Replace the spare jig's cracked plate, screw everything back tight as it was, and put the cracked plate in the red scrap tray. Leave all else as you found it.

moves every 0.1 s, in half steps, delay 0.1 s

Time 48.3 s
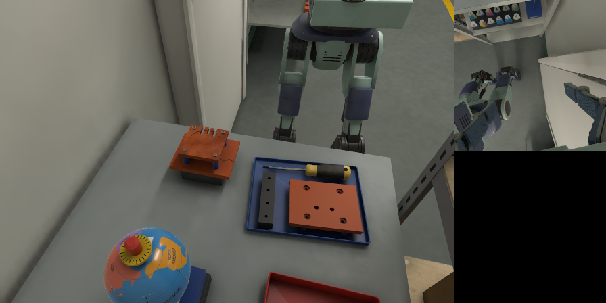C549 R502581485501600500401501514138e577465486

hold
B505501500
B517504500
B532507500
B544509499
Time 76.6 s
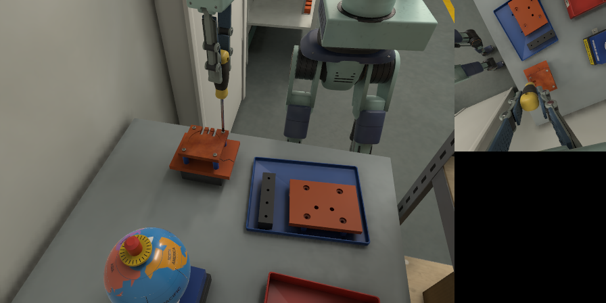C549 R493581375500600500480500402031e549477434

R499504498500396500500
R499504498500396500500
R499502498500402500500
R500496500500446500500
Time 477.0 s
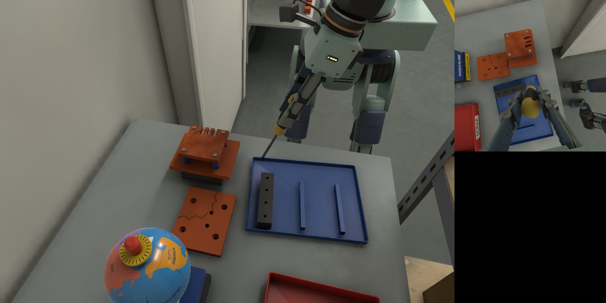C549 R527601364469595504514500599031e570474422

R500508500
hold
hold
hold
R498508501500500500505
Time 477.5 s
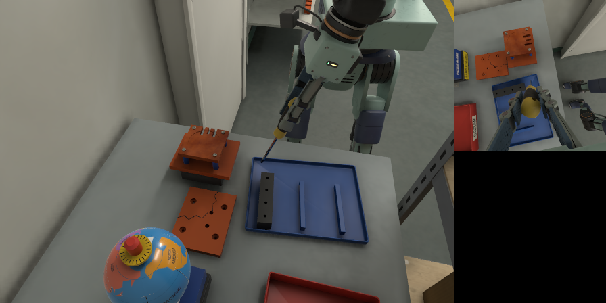C549 R527602364469595504514500599031e569474421

R498516501
R501524502499500498500
R508530501499500496500
R526532497499500493500
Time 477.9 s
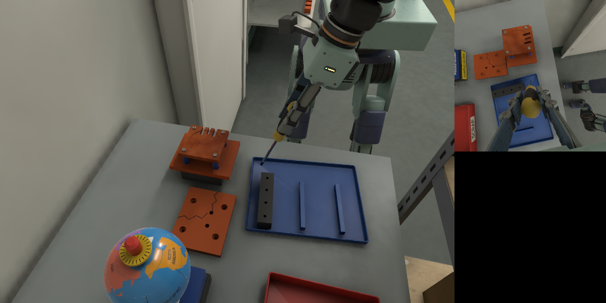C549 R527606364470595504514500599032e568476418

R545534492499500488500
R561546493498500481500
R562558492498500478500
R562562492499500480500
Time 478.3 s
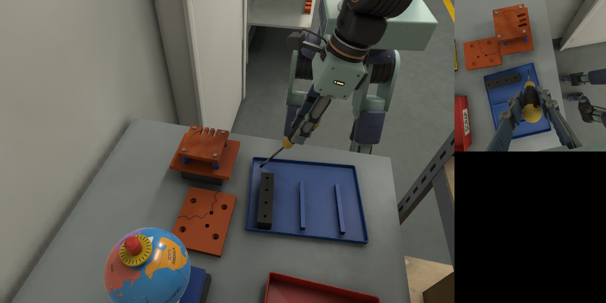C549 R537614363480598503514500599032e566479414

R555566492501500482500
R547568491506500482500
R535566493510502484500e461550454
R525560496513502487500e461552457
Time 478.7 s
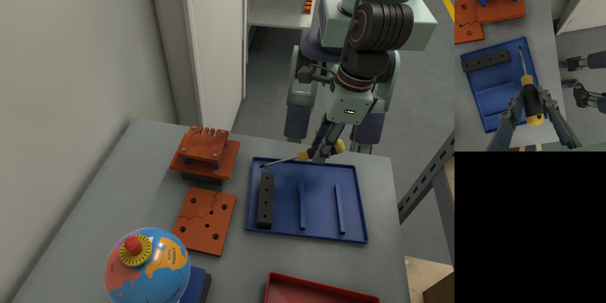C549 R548629361492599507514495599032e560488404

R516552498513500487500
R509540498510500490500
R506530498507500492500
R504518499505500496500
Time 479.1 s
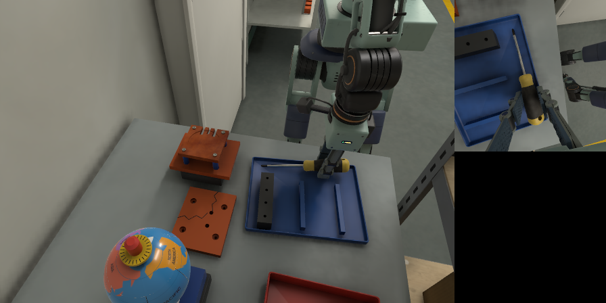C549 R552639361500599516514484598032e554497397

R502510499503500498510
R502506499500500497508
R501506502499500498500
hold
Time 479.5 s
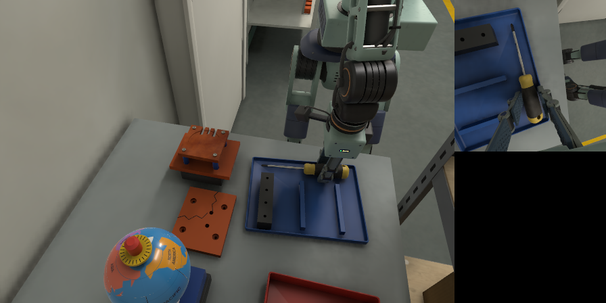C549 R552640360502598518514482597040e553498396

R501504502
R502492499
R500476497
R499462496
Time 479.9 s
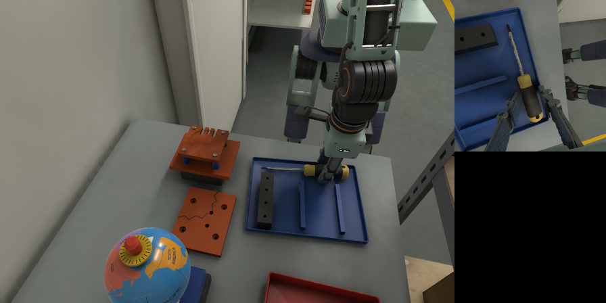C549 R552639360502598518514482597040e553497397

R495454491498498501540
R480454485498482504540
R460456478497464510540
R432460472494452512540
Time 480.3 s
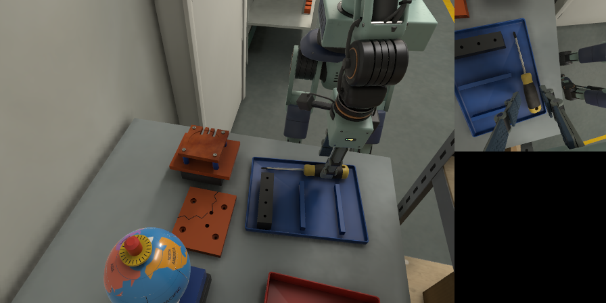C549 R549629357498599516505484599057e556492401

R409464462493444513540e485490522
R398472461490442513540e473498521
R395478458490444513536e468502520
R395484458489446511500
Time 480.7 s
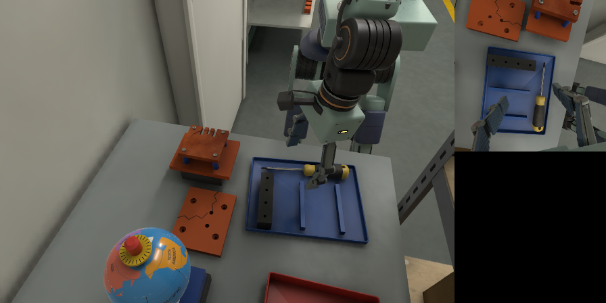C549 R529622349484599506465489593113e550491406

R394492459487446510500
R395500461486446508500
R398506461485446507500
R398518461485444504500
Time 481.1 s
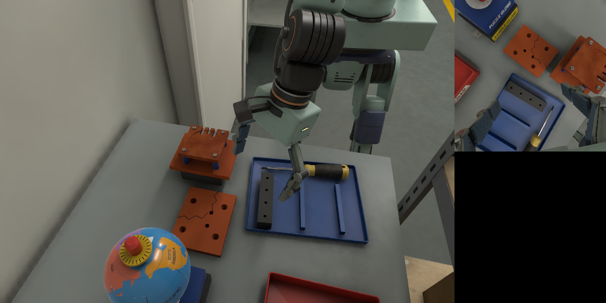C549 R506621340479597489431493572128e538496411

R399532463485444504500
R414550469484448502500e407586540
R433562474486454501500e414596540
R456566484490466500500
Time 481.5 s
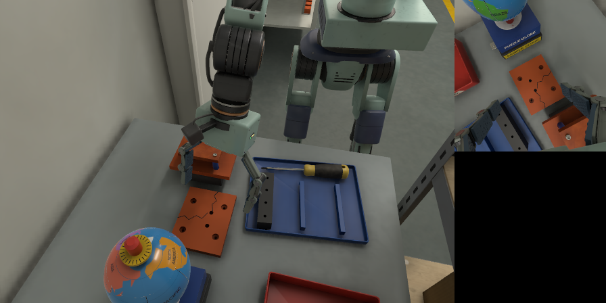C549 R486630332486595472408498538128e518514420

R481558492492478499500
R498538497
R500520500498498501500
hold
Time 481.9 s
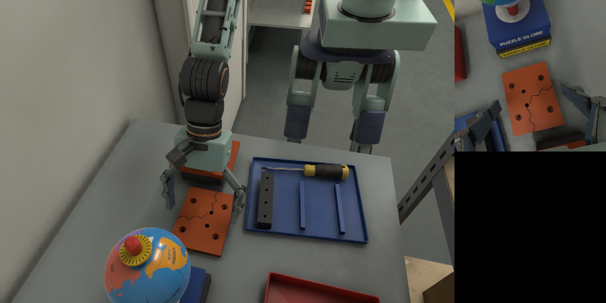C549 R482640331491593465403500525128e513523421

R503502500500500500500
hold
hold
R502510499
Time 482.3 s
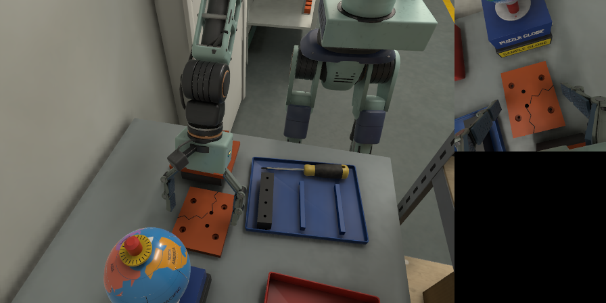C549 R482640331491593465403500524128e513523421

R503520500498498501500
R503522500
R500516500500500500500
R499508498
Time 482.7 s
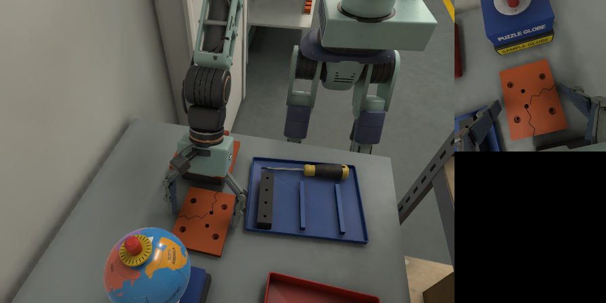C549 R482644331491593465403500524128e513525420

hold
hold
R500500500500500500462
hold
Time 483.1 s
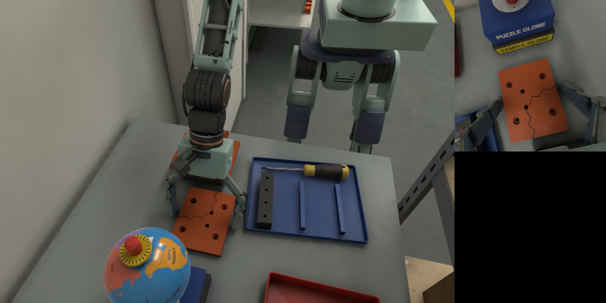C549 R482645330491593465403500524127e513526420

hold
hold
hold
hold
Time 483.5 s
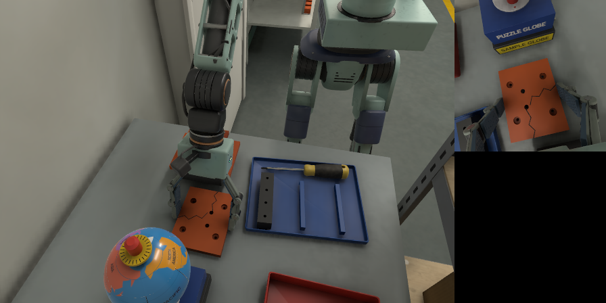C549 R482645331491593465403500524111e513526420

R500494500
R500480500
R507458502
R523440510
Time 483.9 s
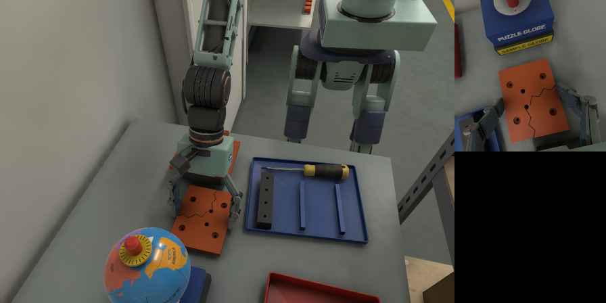C549 R483640331491593465403500524111e513522421

R540424512
R554416503e529430520
R564416488
R573424473
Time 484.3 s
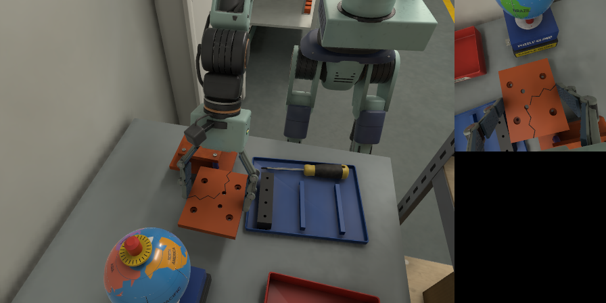C549 R493623331491593465403499524111e520507425

R576434460
R576444450
R575456440
R576466432499500498500
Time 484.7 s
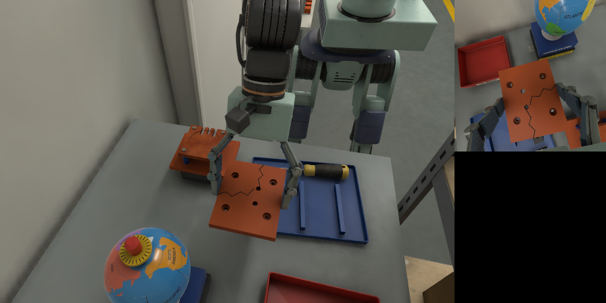C549 R510611321491593465403499524111e530499418

R573476425
R569486420e528518442
R562500418
R559512413
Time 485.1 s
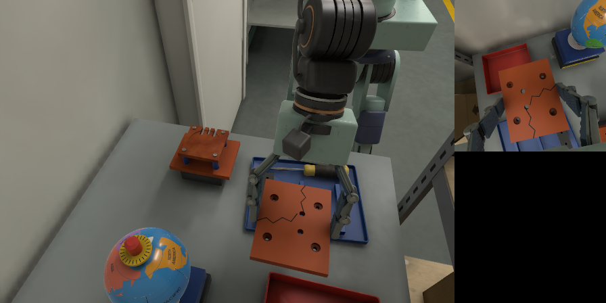C549 R525608303491594466403500524111e537502405

R549526413
R539542413
R522556421
R505572429
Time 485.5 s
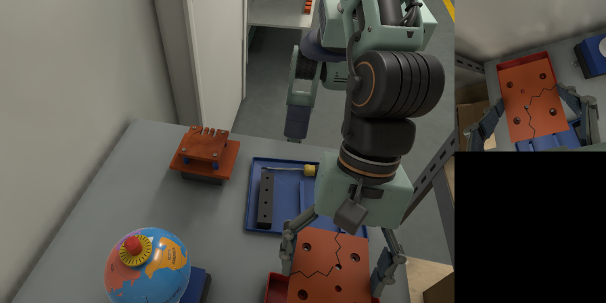C549 R534617285492594466403500524111e543517389

R491570446
R484564464
R484544480
R489524493
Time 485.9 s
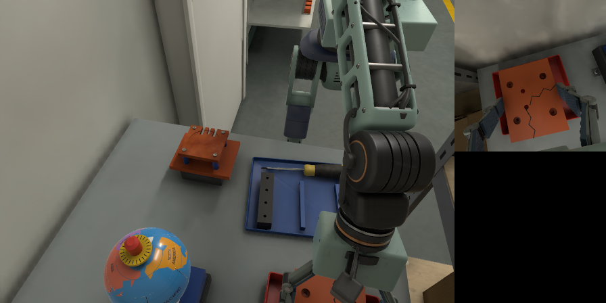C549 R532631276491593466403500524111e546533381

R496508498
hold
R498498501
R498498501500502500500
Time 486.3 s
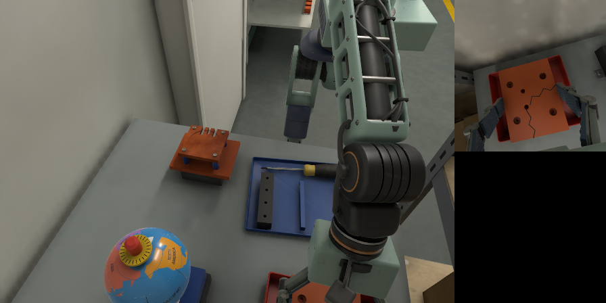C549 R532633275491593465403500524111e546534381

hold
hold
R500506500
R500516500500498500500e495516497
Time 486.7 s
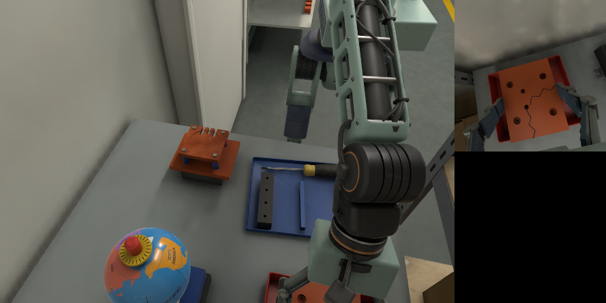C549 R531633275491593465403500525111e546534380

R500528500e493524495
R500534500
R500532500
R501528502
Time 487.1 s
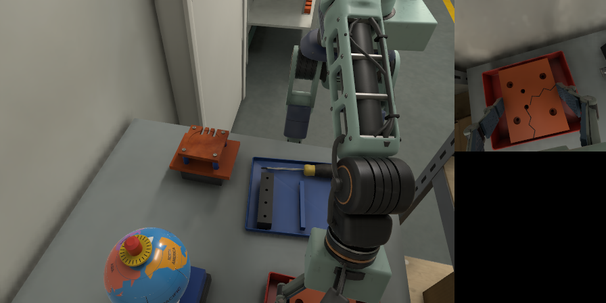C549 R532640275491593465403500524111e545539379

R500518500
R500512500
R500506500
R500502500
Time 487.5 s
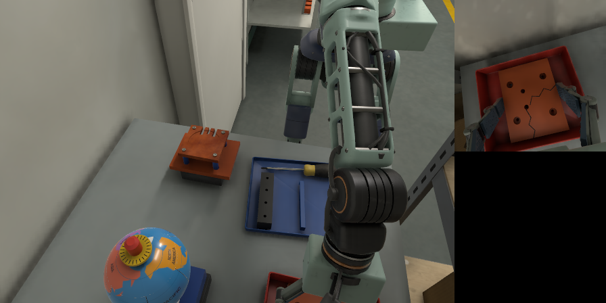C549 R532644275491593465403500524111e546541379

hold
hold
R500502500500500500514
hold
hold
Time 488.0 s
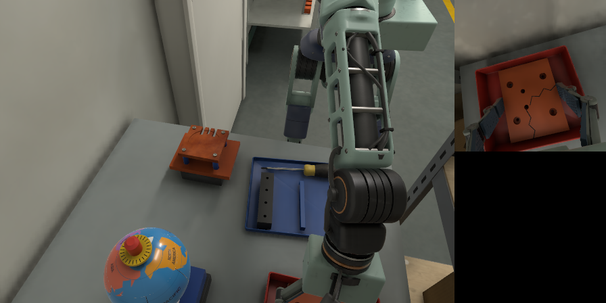C549 R532644275491593465403500524119e546542379

hold
R500490500
R500474500
R498456501
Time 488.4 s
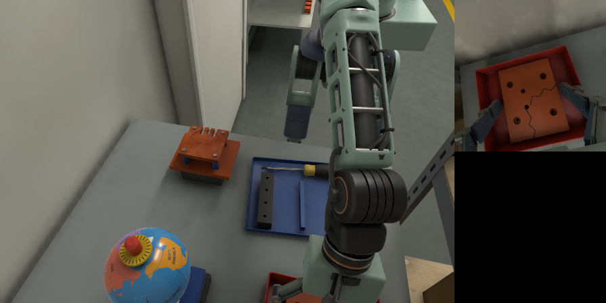C549 R532642275491593465403500524126e546540379

R500446503
R505436509500500500512
R510432523
R515426544e484420538
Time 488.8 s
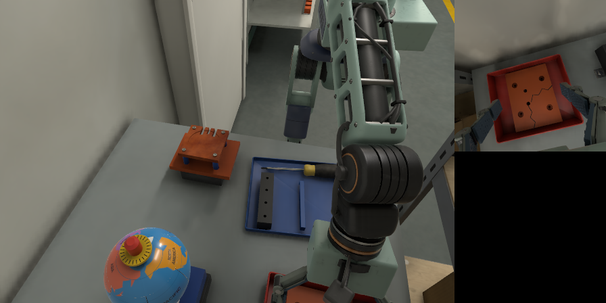C549 R532630277491593465403500524128e545528383

R520424564502500499500e484406554
R524426573
R526430579
R525438577
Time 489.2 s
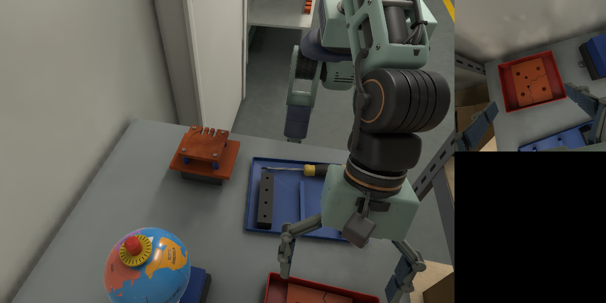C549 R537613291491593465403500524138e544506396

R523446568
R518460552
R513474536
R508488519
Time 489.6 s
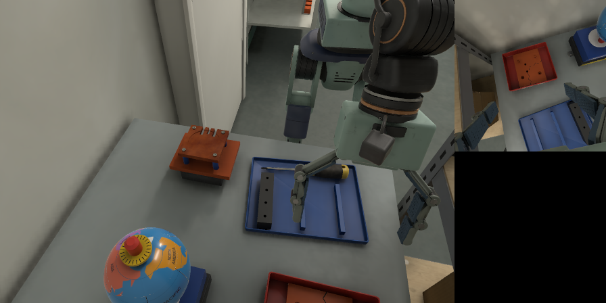C549 R541602304491593465403500524138e546494406

R503496508
hold
hold
hold
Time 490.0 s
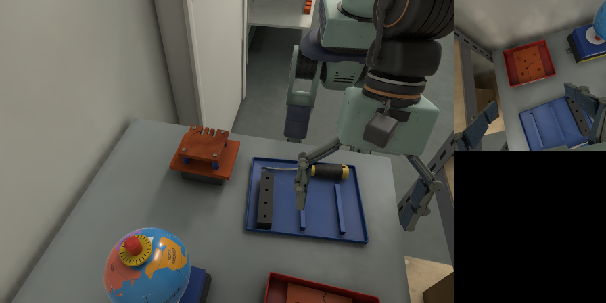C549 R542601306491593465403500524138e546493407

hold
hold
hold
hold
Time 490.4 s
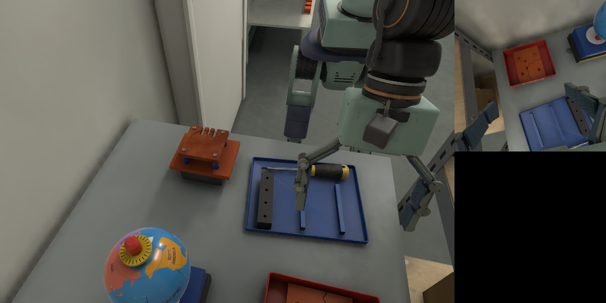C549 R542601306491593465403500524138e546493407

hold
hold
hold
hold
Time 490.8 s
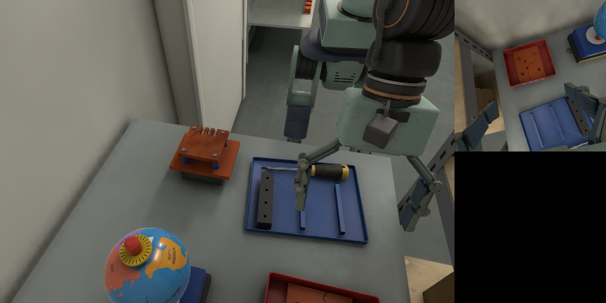C549 R542601306491593465403500524138e546493407

done
